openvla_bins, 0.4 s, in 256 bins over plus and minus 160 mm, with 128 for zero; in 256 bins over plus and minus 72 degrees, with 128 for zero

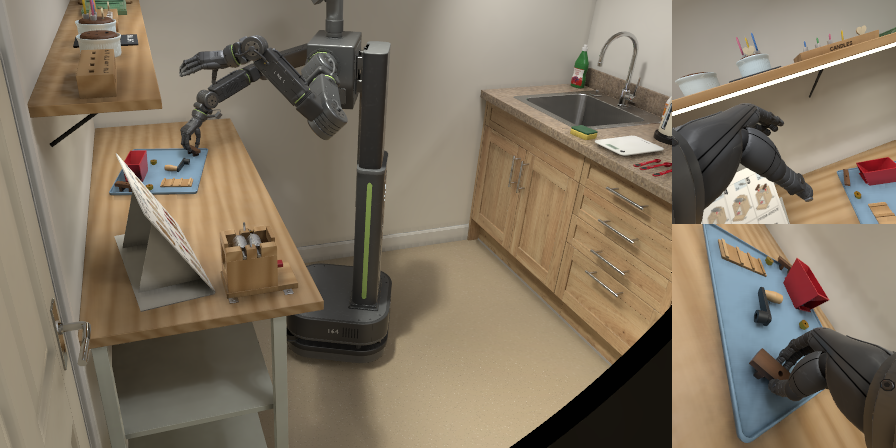R -571 -304 2442, -2 88 47, -69 32 -65, 18, tips 13 24 105, 20 55 105, 6 54 105, -8 34 54, -18 33 49. L -409 -442 1822, -54 53 65, 83 23 51, 81, tips 13 10 103, 18 -89 104, 3 -90 105, -11 -90 102, -24 -88 86. Base. Camera 924, 2 -88 -47

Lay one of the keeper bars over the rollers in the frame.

129 124 126 128 128 128 9 128 130 127 128 127 127 128 126 128 128 128 127 129 128 127 128 128 128 128 128 128 255 128 128 128 128 128 128 128 128 128 128 128 128 128 128 128 128 128 128
